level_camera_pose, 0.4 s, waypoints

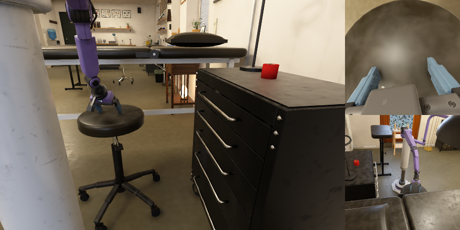R -316 321 883, 6 82 57, 99 0 -11, 93. Camera 346, 0 37 93, 100 0 0
R421580471506582557599500489093

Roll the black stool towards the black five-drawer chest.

R434582470506582557599500489094
